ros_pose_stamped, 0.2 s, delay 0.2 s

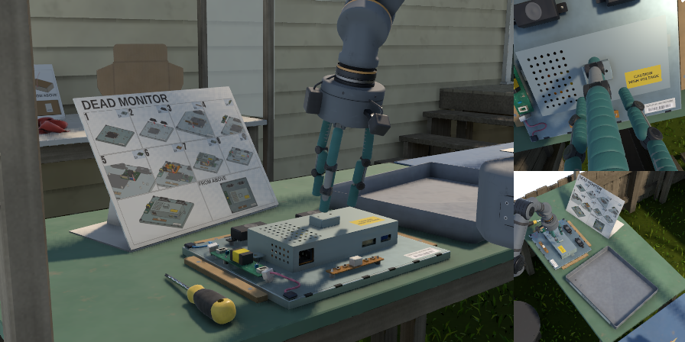R 505 54 110, 22 0 -97, 49 -86 11, 57. Base. Camera -252 756 362, 79 -57 -20, -59 -81 0
pose: {position: {x: 0.5048, y: 0.0537, z: 0.1100}, orientation: {x: 0.959, y: 0.261, z: 0.110, w: 0.028}}
gripper: {position: 0.0568}
base: {forward: 0.0000, left: 0.0000, turn_left: 0.000}

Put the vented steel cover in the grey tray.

pose: {position: {x: 0.5085, y: 0.0532, z: 0.0922}, orientation: {x: 0.958, y: 0.262, z: 0.112, w: 0.027}}
